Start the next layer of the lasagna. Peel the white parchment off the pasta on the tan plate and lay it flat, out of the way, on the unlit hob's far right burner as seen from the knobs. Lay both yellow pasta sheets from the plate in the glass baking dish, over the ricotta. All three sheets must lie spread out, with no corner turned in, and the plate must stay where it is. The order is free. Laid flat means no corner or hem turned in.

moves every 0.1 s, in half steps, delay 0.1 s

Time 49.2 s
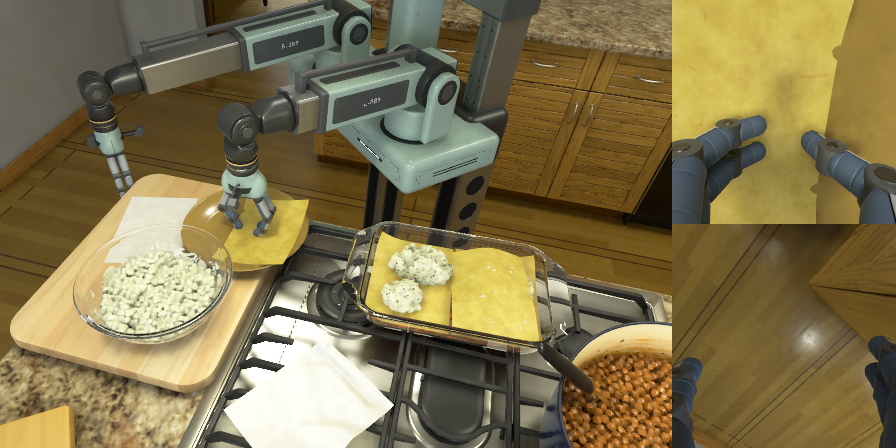C542 R373702514500600500550500413126t500425646i512574647m488574647e395639527 L462684453500600500402500522027t500522645i512478646m488478646e482624467

L531500483500512500500
L534500479500514500500
L534500479500514500500
L534496479500512500500i500500501
L530478485
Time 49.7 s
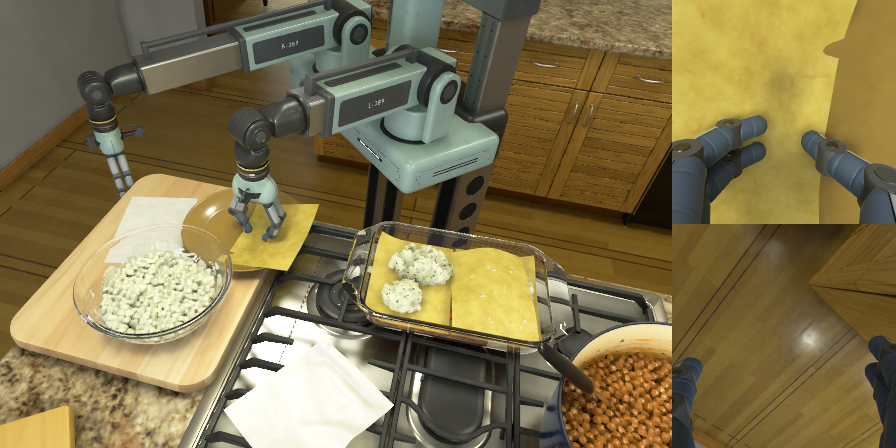C542 R373702514500600500550500413126t500425646i512574647m488574647e395640527 L467684449500600500404500529027t500522645i512479646m488478646e487625465

L530456486500504500500
L541438484503502503500
L556432476508502509500
L574440467518500516500
L582452461527500526500
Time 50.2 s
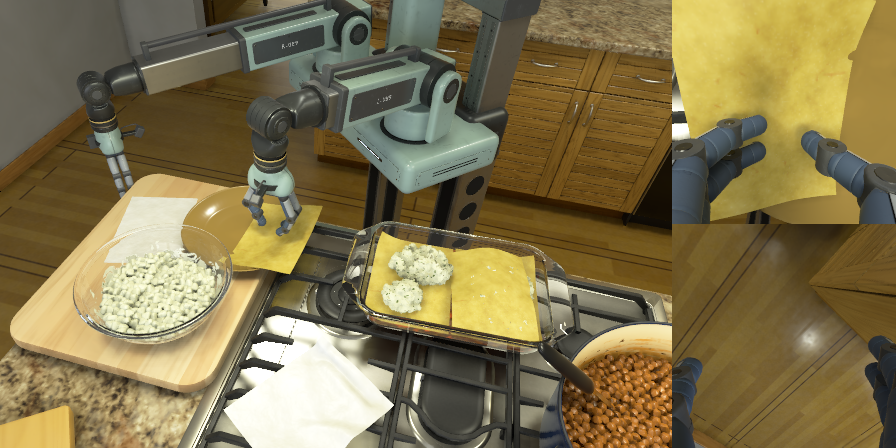C542 R373702514500600500550500413126t500425646i512574647m488574647e395639526 L477674445496600503406496533027t500522645i512479647m488478646e494618462

L584466460532500531500
L581478463531500533500
L569488468528500530500
L554494476524500524500
L533496483514500515500
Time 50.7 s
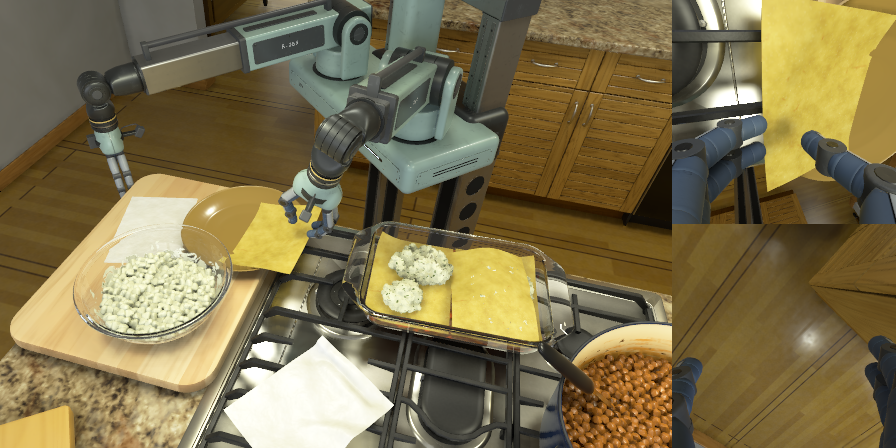C542 R373702514500600500550500413126t500425646i512574647m488574647e395639527 L492669439477595522409471530027t500522645i512479647m488478646e517615447

hold
L505498497501500503500
hold
hold
hold
